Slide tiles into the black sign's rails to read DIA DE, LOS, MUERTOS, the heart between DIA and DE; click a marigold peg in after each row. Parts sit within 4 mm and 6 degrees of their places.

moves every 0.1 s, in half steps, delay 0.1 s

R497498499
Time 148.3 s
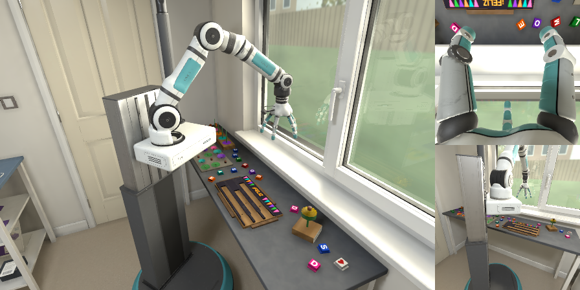C525 R573615534500600500556500583158t500410647i585472647m553573647r447573647l415472647e490499504

R497502499
R497512499e503516501
R497524499e501530502
R496536500e501540502
R497546499e503544503
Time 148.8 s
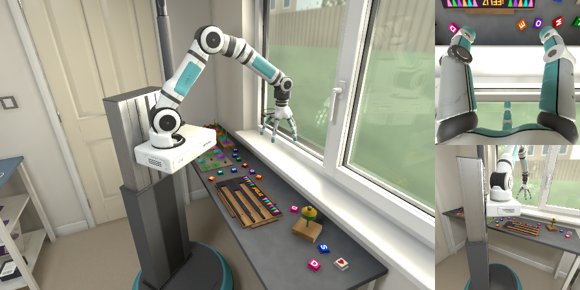C525 R573619534500600500556500583158t500410647i585472647m553573647r447573647l415472647e491503504

R497550499e506546504
R497542499e503544503
R498536501e501542502
R497536499e501542502
R497536499e501542502
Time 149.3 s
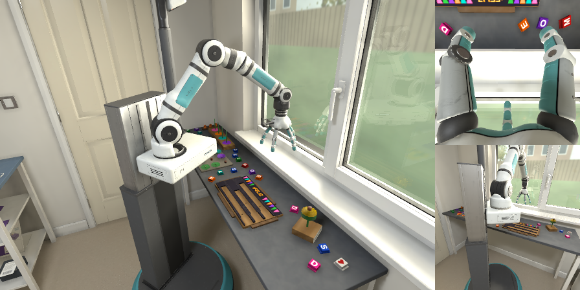C525 R573632534500600500556500583158t500410647i585472647m553573647r447573647l415472647e491514504

R497540499e501542502
R498538501e501542502
R497536499e501542502
R497536499e501542502
R497538499e501542502
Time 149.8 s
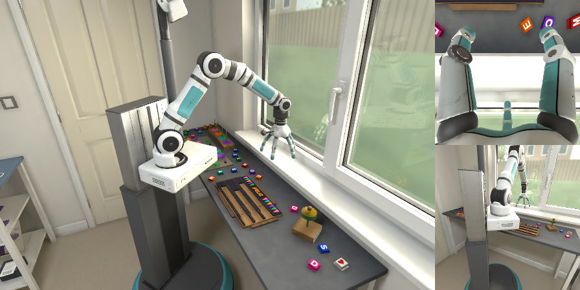C525 R573643534500600500556500583158t500410647i585472647m553573647r447573647l415472647e491526504

R497534499e500540500
R497522499e496534500
hold
hold
hold
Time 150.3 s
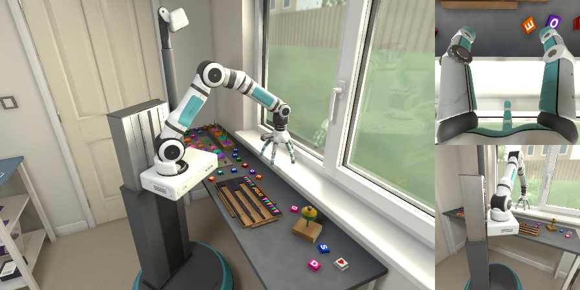C525 R573649534500600500556500583158t500410647i585472647m553573647r447573647l415472647e490535504

hold
hold
R497496499t500501500i499501500m499499500r501499500l501501500
R497492499t500505500i495502500m497496500r503496500l505502500
R498490501t500508500i492502500m495494500r505494500l508502500
R497490499t500510500i491503500m494492500r506492500l509503500
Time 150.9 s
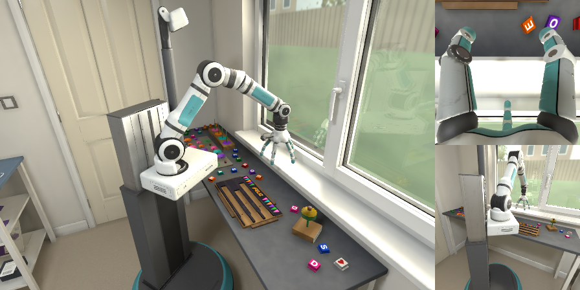C525 R573649534500600500556500583158t500412647i583473647m551571647r449571647l417473647e490534504

R496492495502502499500t500510500i491503500m494492500r506492500l509503500
R495496489502506499500t500508500i490503500m494491500r506491500l510503500
R491498475503514497500t500506500i490503500m494491500r506491500l510503500
R485498461505524496500t500505500i490503500m494491500r506491500l510503500
R477498451507530497500t500506500i490503500m494491500r506491500l510503500
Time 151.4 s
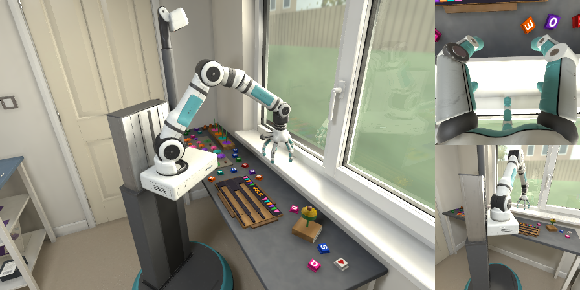C525 R573648532501600501560498580129t500426647i568478647m542558647r458558647l432478647e488533502

R471498447509532496500t500507500i490503500m494491500r506491500l510503500
R467498445510532498500t500508500i490504500m493491500r507491500l510504500
R463498446508532499500t500508500i489504500m493491500r507491500l511504500
R465498445508532499500t500508500i489504500m493491500r507491500l511504500
R468498446510532498500t500508500i489503500m493491500r507491500l511503500
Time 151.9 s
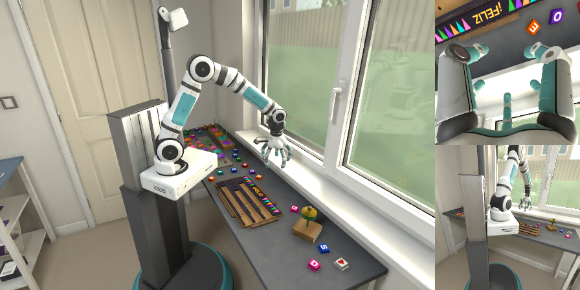C525 R565647518505599509581491558100t500437647i554483647m533545647r467545647l446483647e480527495

R474500446511532500500t500508500i489503500m493490500r507490500l511503500
R481500447509532500500t500509500i489504500m493490500r507490500l511504500
R490498448509532500500t500510500i488504500m493490500r507490500l512504500
R498500446511530500500t500511500i488504500m493490500r507490500l512504500
R509514446512530502500t500511499i489503499m496495499r504495499l511503499
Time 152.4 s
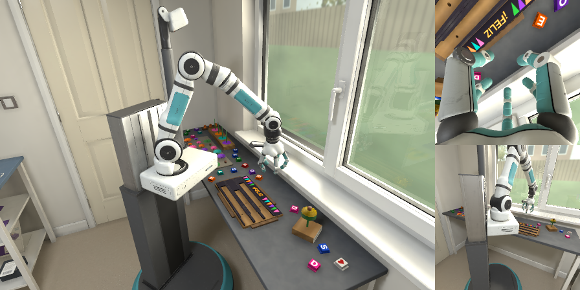C525 R560648503510598516595486529068t500451647i537488647m522531647r478531647l463488647e473523488

R519528448510532502500t500511499i494502499m496495499r504495499l506502499
R528542449510532502500t500511500i496501500m497496500r503496500l504501500
R531548447512532502500t500511500i498501500m498497500r502497500l502501500
R534552448512530502500t500507497i488504495m493490495r507490495l512504495
R534552448512530502500t500501500i499500500m500499500r500499500l501500500
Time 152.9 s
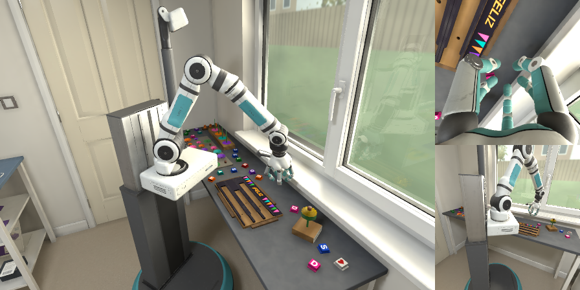C525 R566656489514596523599486498043t500468647i527491647m517523647r483523647l473491647e482527482

R530552450510526502500t500501501
R524550450509522500500t500506498i494502497m496494497r504494497l506502497
R518550455504514500500t500517492i479507488m487482488r513482488l521507488
R511548465502506499500t500500501i503499501m502503501r498503501l497499501
R505534481
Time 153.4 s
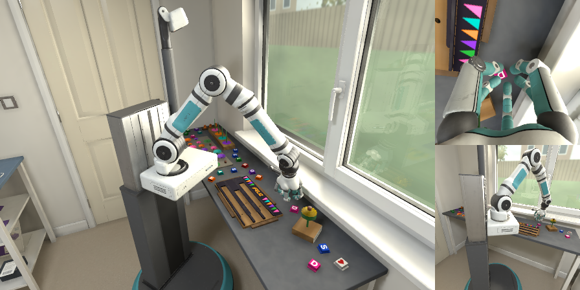C525 R574671475517594528596490475021t500478643i516495642m510513642r490513642l484495642e496537474

R500518489
R498506496
Rm501502501r499502501
hold
hold
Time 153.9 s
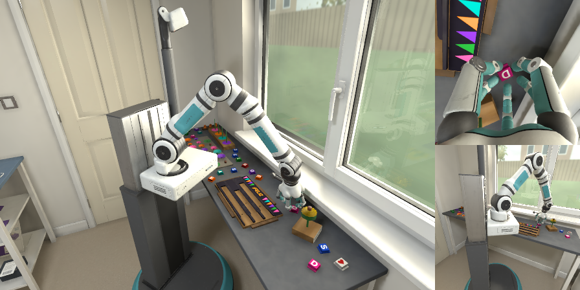C525 R575677473518594528596489474039t500472647i526491646m516522647r484522647l474491646e499540471

hold
hold
R496496500
hold
R496496500
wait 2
R500500496
R502502490500498500500
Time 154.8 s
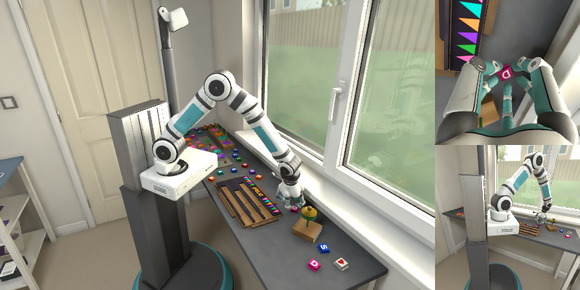C525 R575676473518594528596489474040t500472647i526491646m516522647r484522647l474491646e499540471

R502506484
R504512483500498500500
R505522491
R505526502
R502520506
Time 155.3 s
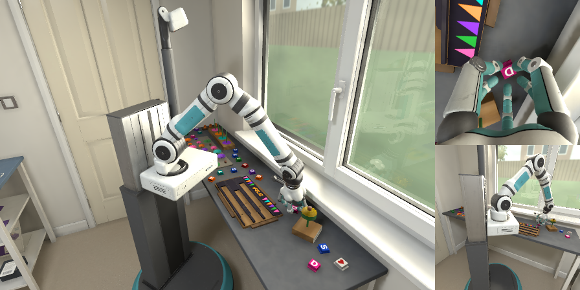C525 R576680470517594529597490476040t500472647i526491646m516522647r484522647l474491646e501543469

R500510504
R498504501
hold
hold
hold
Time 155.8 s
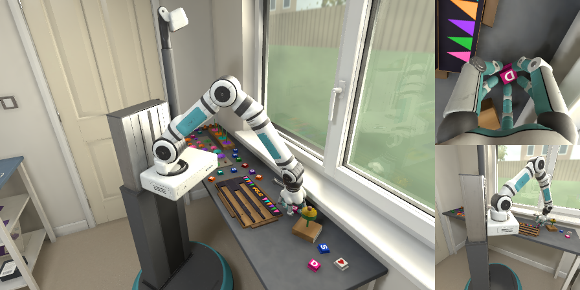C525 R577683470517594528597490476040t500472647i526491646m516522647r484522647l474491646e504545469

R498498501t500504500i497501500m498497500r502497500l503501500
Rt500506500i496502500m497496500r503496500l504502500
Rt500506500i496502500m497495500r503495500l504502500
Rt500502499i499501499m499498499r501498499l501501499
Rt500504498i494502498m496495497r504495497l506502498
hold
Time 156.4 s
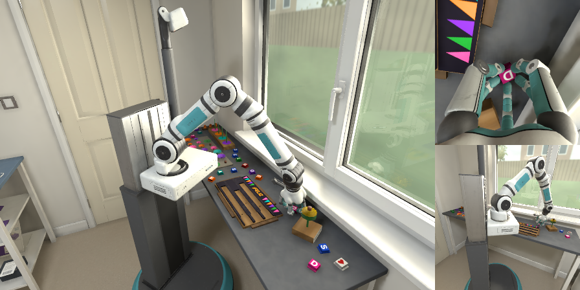C525 R577683471517594528596490476029t500478647i522493646m514518647r486518647l478493646e504545469

Ri496501499r503497499l504501499
Rr502497499
R496498500i499500500r501497499
R490496498i500501500
R482496495
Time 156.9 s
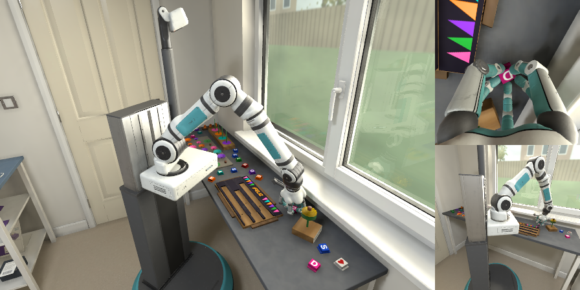C525 R577683471517594529597490476028t500478646i519494645m513518646r488517646l479493646e503545469

R476498495
R481498495i499500499r500497499
R488500497
hold
hold
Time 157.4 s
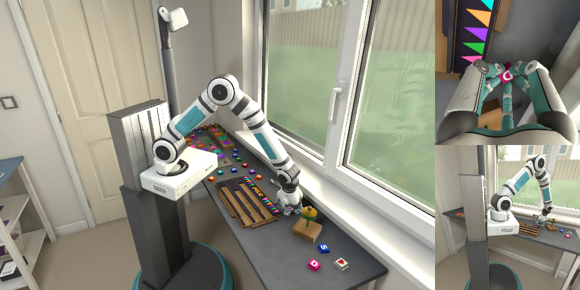C525 R573683470517594528596489476028t500478646i518495644m513518646r487517646l479493646e502543469

Rm498495498l504502498
hold
Rt500502499m498496498r501498499l503501498
Rt500501500m499499500r500499500l501500500
R498496501t500499500m500501500r499500500l499500500
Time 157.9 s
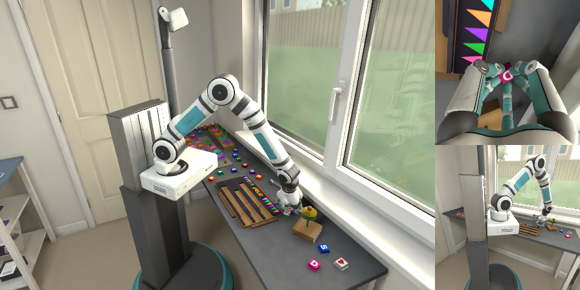C525 R573683470517594528596490476028t500478646i518495644m514518646r487517646l479493646e502543469

Ri501500500r499501500
R497496499t500499500i502500500m501502500l499499500
R497494499t500499500i502499500r499501500l498499500
R497490499499502503500t500497500i504499500m502503500r498503500l496499500
R498482501494508507500t500496500i504498501
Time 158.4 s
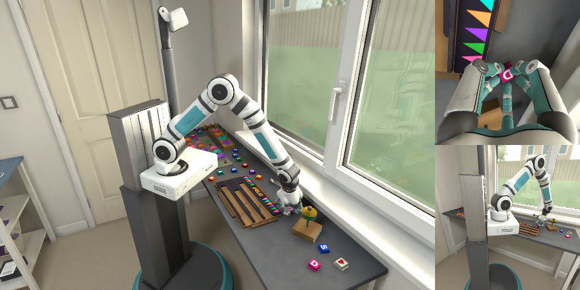C525 R573683470517594528596490476031t500477647i519494644m514520646r486518646l478493646e501543469

R501474502488516512500i505498502r498503500
R501480502483522516500l498499501
R501492502479524518500t500499500i503499501
R501498502479526518500i502499501
R502498504479528516500
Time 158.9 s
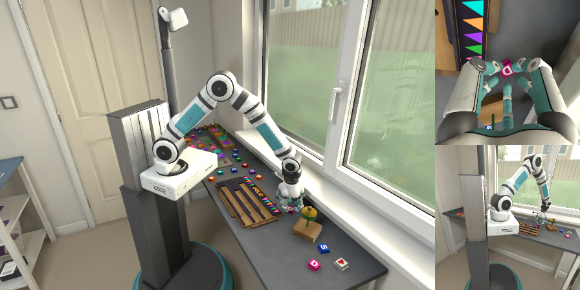C525 R573679470508599512592498460038t500473647i525492646m516522646r484522646l474492647e501541474

R502498504483522512500
R501498502488514507500m500501500
R498498501493508505500
hold
hold
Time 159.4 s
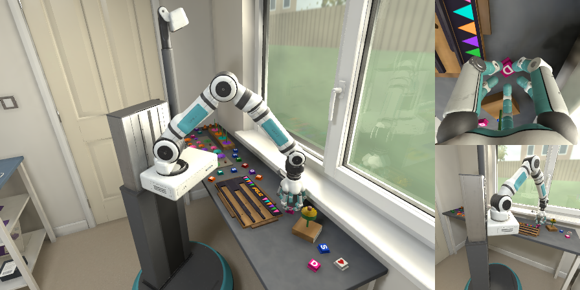C525 R573679470500600500585500447039t500473647i526492647m516522646r484522646l474491647e503543478

R497498499
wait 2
R498502501
R498508501
R499518503
R498524501499498498500
R498518501
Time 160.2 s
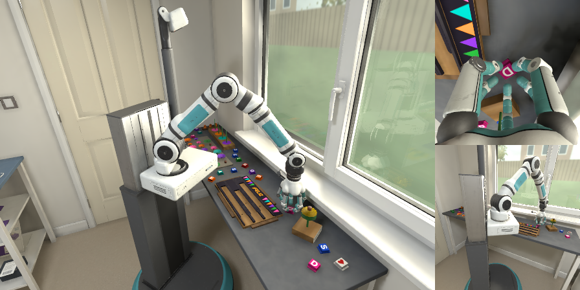C525 R574682470499600500585501447039t500473647i526492647m516522646r484522646l474491647e504544478

R498510501
R497504499
R497500499
hold
hold
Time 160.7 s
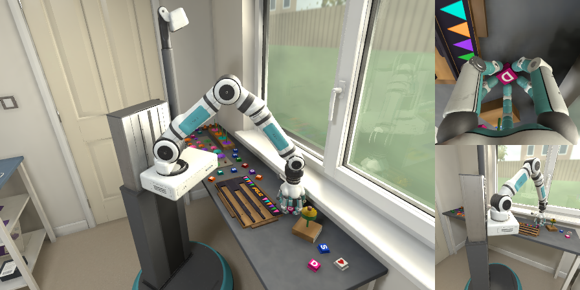C525 R574685470500600500585500448039t500473647i526492647m516522646r484522646l474491647e506546478

Rt500503500i497501500m499497500r502498500l504501500
R497500499t500505500i495501500m498496500r503497500l505502500
Rt500505500l505502500
Rt500505500i495502500m497496500r502496500l505502500
Rt500504500i500500499m497496500r502496500l501500499
R498496501t500502498i495502497m498497498r502497498l505501497
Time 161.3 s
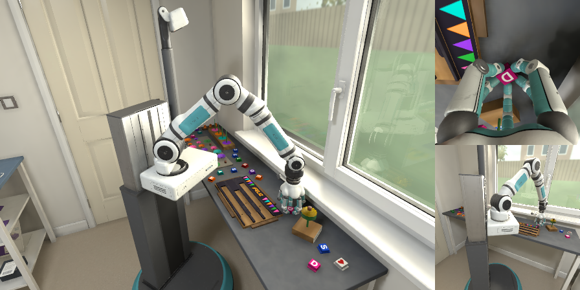C525 R574685470500600500585500448031t500477647i523493647m514519647r486519647l477493648e506546478

R497488499500496500500t500506496i491503495m495493495r505493495l510503494
R496476500500490500500t500507496i489503495m494492494r506492495l512503495
R488458497501476497500l510503496
R475448493502462495500r506492495
R459458487501452493500
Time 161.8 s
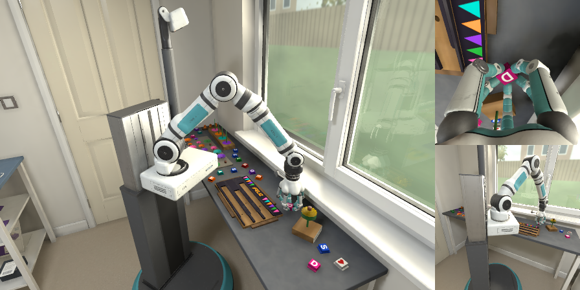C525 R572679470501600501591499459030t500478646i522493646m514519646r486519646l478493647e503543479

R447478484500446491500
R438492483500442491500
R436498482499442492500
R435498480497446493500
R437498481497452493500
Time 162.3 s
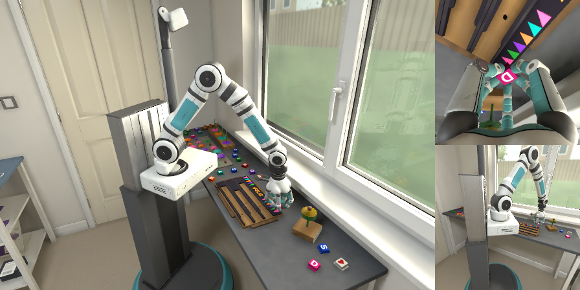C525 R557675466509600503599491511030t500478646i522493646m514519646r486519646l478494647e491533477

R445502485498466496500
R456508489499478498500
R473508494i491502496r507492495
R488506497
R495502498500500500500
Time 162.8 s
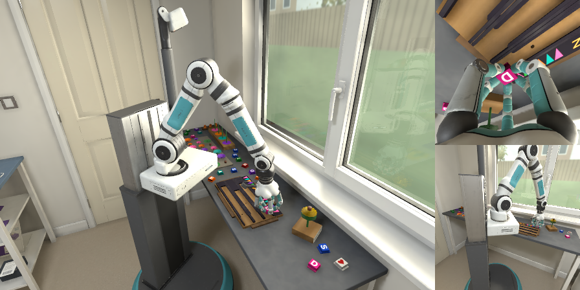C525 R546676463511599504594488533030t500478646i522493646m514519646r486519646l478494647e484529475

R497500499
hold
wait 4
R496508500502500499500i491501497m492492495r508492495l510502496
R496518500
R496516500
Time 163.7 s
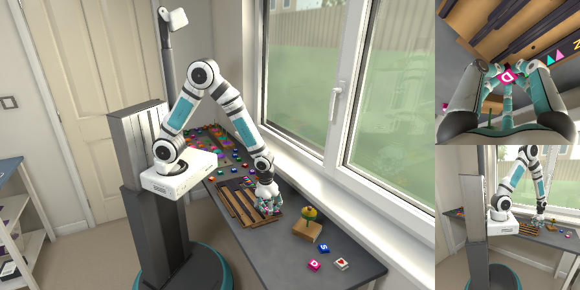C525 R546677463511599505593488533030t500478646i522493646m514519646r487519646l478494647e485530474

R497510499i490502496m497494497r503493497
R495506498m501494498r499494498
R495502498498500505500
R496502500496500511500i490502495m502493498r497494498l511501495
R498502501497500512500
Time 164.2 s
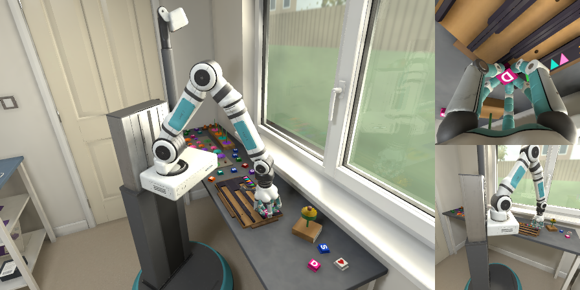C525 R545680462510599504594489533025t500478646i522493647m509517645r492518645l478494647e487531474

R500504500496500511500i489502495m503493498r497493498
R500504500495500509500
R500502500498500505500
Ri490502496m503493498r497493499
hold
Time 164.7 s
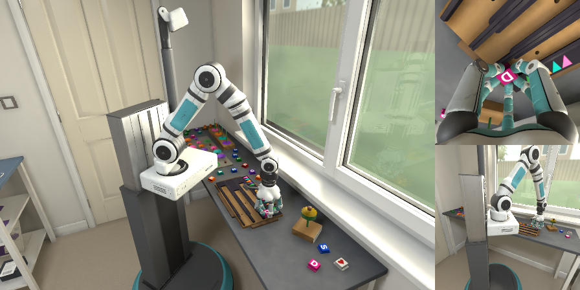C525 R546681463500600501594500533026t500478646i522493646m510517645r490517645l478494647e490533475

hold
Rt500504499i495501498m501496499r499497499l506501498
R496500502t500501500i499500500m499500500r501500500l501500500
R496498502t500499500i501500500r500501500l499500500
Rm500501500
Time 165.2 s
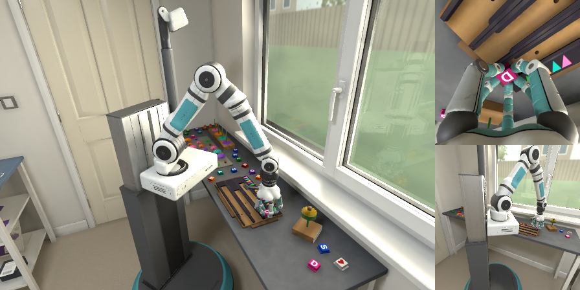C525 R546681463500600501594500533027t500477647i523493647m511518646r490518646l478494647e490533475

Rt500499499i501499499r499500499l499499499
R496498502t500498499m501501499r499501499
R493498514505500502500t500496500i503499500m502502500r497502500l497499500
R487494534512500503500t500497500i502499500r497502500l498499500
R479492557518500505500l498499500
R472492576519500509500m502501501r498501501
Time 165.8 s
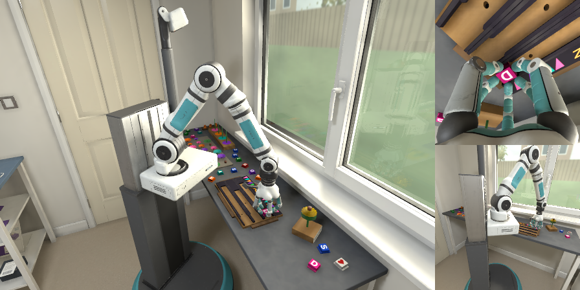C525 R544680467499600505594499533034t500473646i525492647m513520645r487520645l475493647e490533475

R468492588517500508500t500500501m502501501r498501501
R466494591512500503500m502501501r498501501
R464496592507500501500m502501500
R464498592r499501501
R464498592m501501500
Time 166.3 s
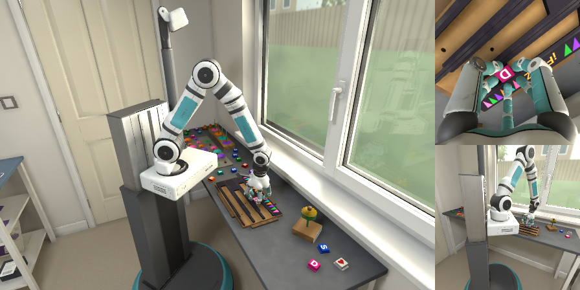C525 R536679491494598517594500533037t500473647i526492646m515521646r485522646l474492647e487530483

R464498592
R465498589
R467498584
R471498569
R480498548
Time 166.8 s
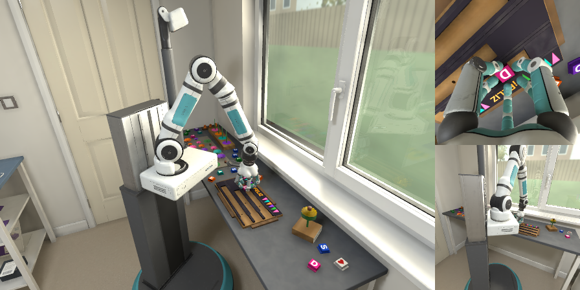C525 R527679516494598517594500533039t500473647i526491646m516522646r484523647l474492647e483528495

R488498527
R493498514
R496498506
hold
Rl500499500
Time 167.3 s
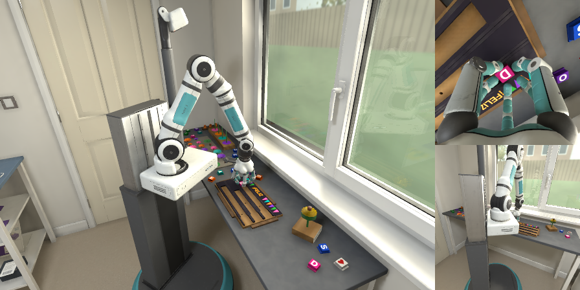C525 R524679524494598518594500533039t500473647i526491646m516522646r484523647l474492647e481528498

hold
hold
R497486499498502501500
R497474499496508500500
R498466501490518498500
R498464501486526497500
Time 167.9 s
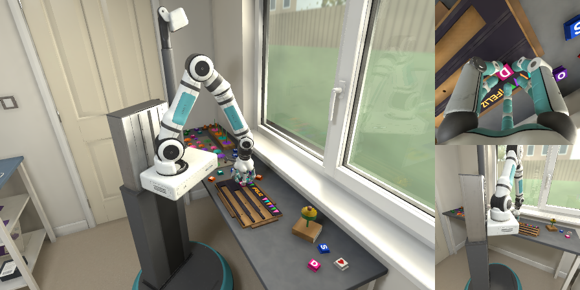C525 R524676524494598516595501531039t500473647i526491646m516522646r484523647l474491647e479526498

R498476501484532498500
R498492501483536496500
R498498501485530496500
R498498501488522498500
R499498498493512499500
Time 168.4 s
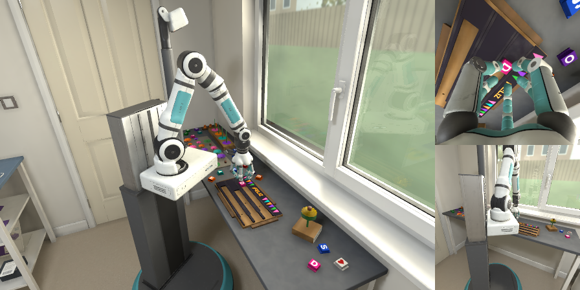C525 R524672524500600503600500503039t500473647i526491646m516522646r484523647l474491647e472524500

R499500498
R497500499500502500500
hold
hold
hold
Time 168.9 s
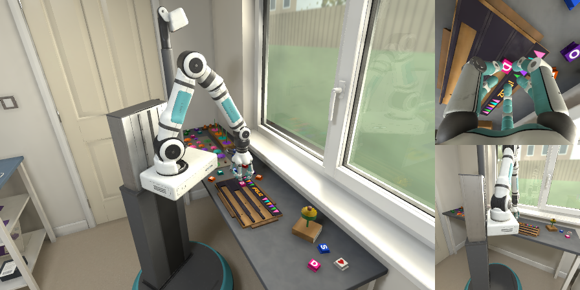C525 R524672524500600500600500497039t500473647i526491646m516522646r484523647l474491647e472524501

hold
R499498498
hold
R499500498
R499500498
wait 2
B498501503
B494504511
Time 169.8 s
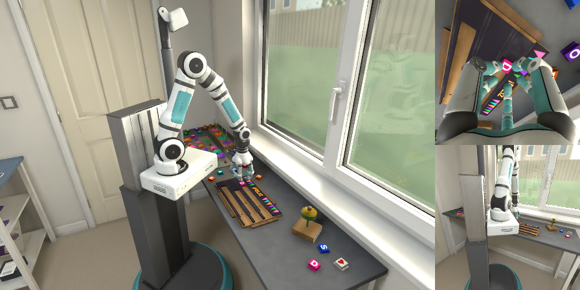C525 R524672524500600500600500497039t500473647i526491646m516522646r484523647l474491647e473524500

B487509523
B480514536
B474518547
B469521556
B464523563
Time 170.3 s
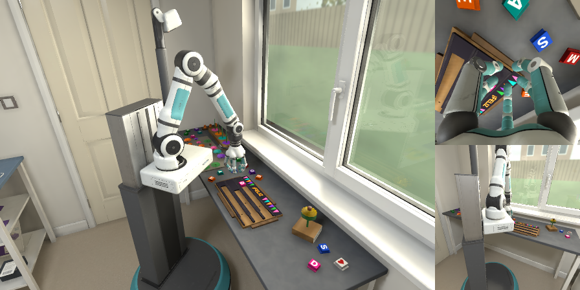C525 R515672547500600500600500510039t500473647i526491646m516522646r484523647l474491647e468524515

B461524569
B459526573
B458527575
B458526575
B459525573
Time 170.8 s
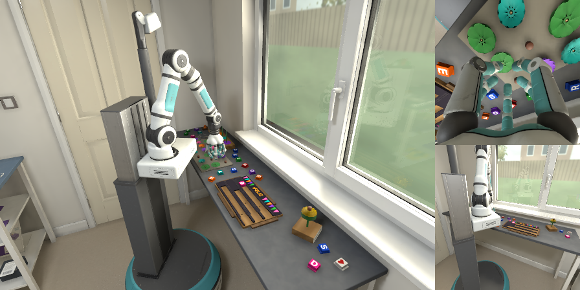C525 R485672592500600499593500536039t500473647i526491646m516522646r484523647l474491647e449524547

B462524568
B466522561
B471519553
B477516543
B483512532
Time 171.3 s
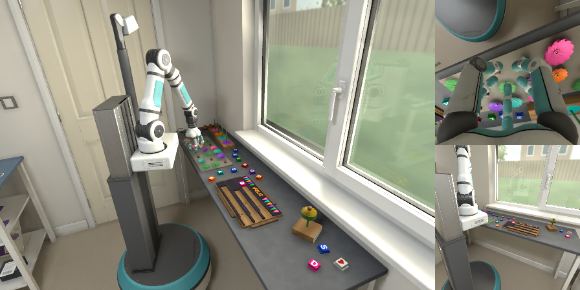C525 R450672622500600499582500557039t500473647i526491646m516522646r484523647l474491647e425524571

B489507520
hold
hold
hold
hold
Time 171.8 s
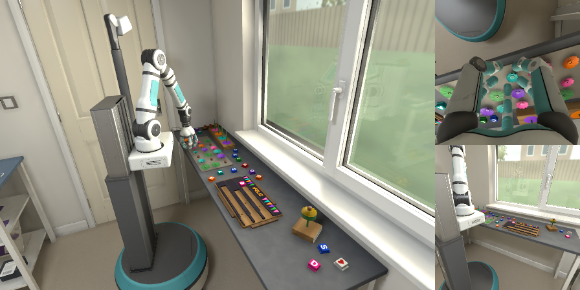C525 R443672627500600500579500561039t500473647i526491646m516522646r484523647l474491647e418524576

hold
hold
hold
hold
R497498508500502500500
R493498525500506500500
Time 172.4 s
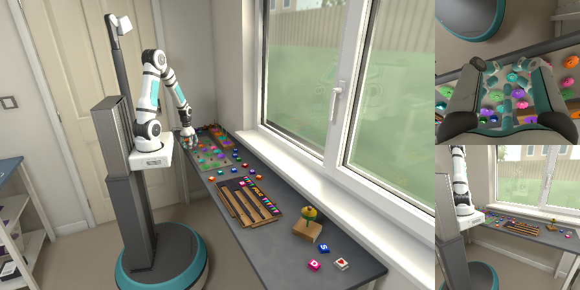C525 R443672627500600500579500561039t500473647i526491646m516522646r484523647l474491647e418524576

R486500558500514500500
R477500593500522500500
R472498617500526500500
R471498624502528499500
R470498626503530501500
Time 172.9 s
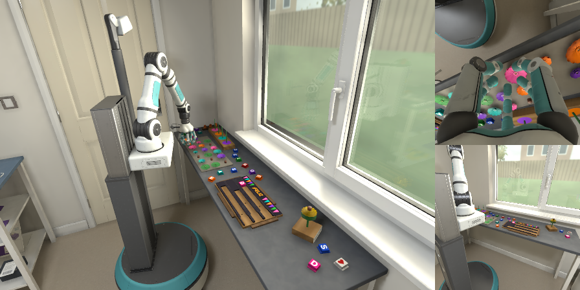C525 R438672647500600499588500548039t500473647i526491646m516522646r484523647l474491647e417529588

R469498629503530501500
R469498629502530499500
R470498626502530499500
R470498626503530501500
R470498626503528501500
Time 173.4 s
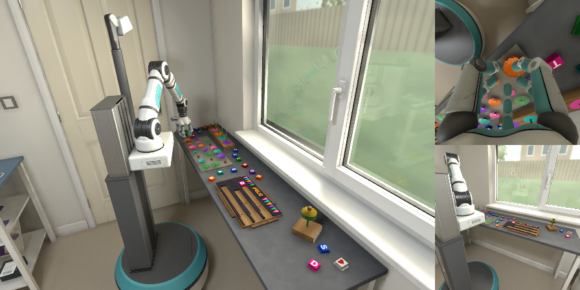C525 R430672683501600499598500521039t500473647i526491646m516522646r484523647l474491647e415543607

R471500619503524501500
R473502614503520501500
R479512601502514499500
R480526585502506499500
R484530564
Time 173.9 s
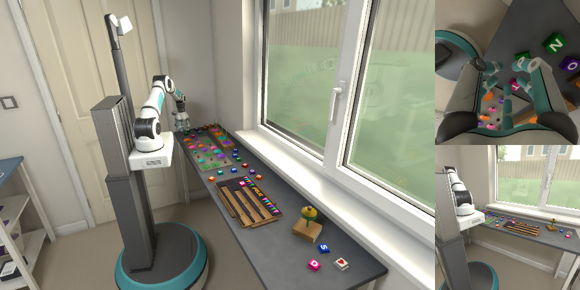C525 R423674715500600499600500500039t500473647i526491646m516522646r484523647l474491647e412566624

R492522536
R497512514
hold
hold
hold
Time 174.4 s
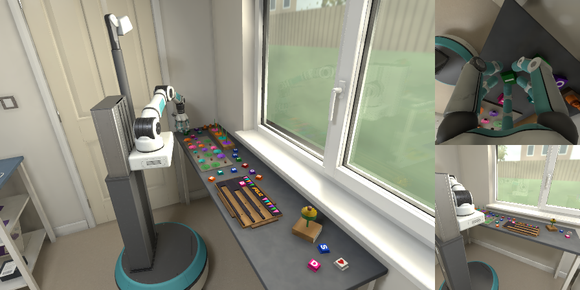C525 R420679725500600499600500499039t500473647i526491646m516522646r484523647l474491647e411580630

hold
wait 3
R505498496
R512498493
R523500488
R529504485
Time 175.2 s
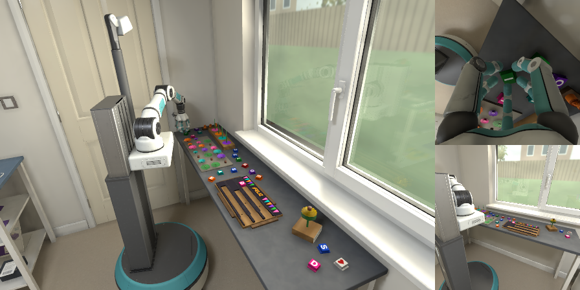C525 R422679725500600500600500499039t500473647i526491646m516522646r484523647l474491647e411579630

R523514488
R510524493
R503524497
R501516497
hold
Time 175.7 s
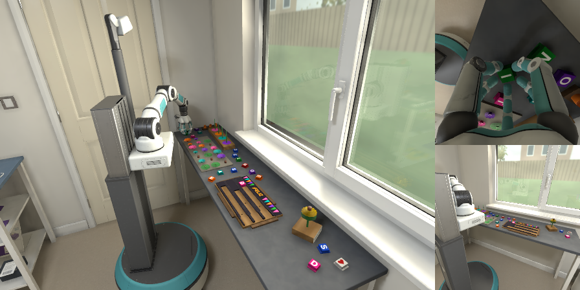C525 R426684723500600500600500499039t500473647i526491646m516522646r484523647l474491647e414580630

hold
hold
hold
R499500498t500502500i499501500m500499500r501498500l502501500
Rt500506500i496502500m498497500r503495500l505502500
hold
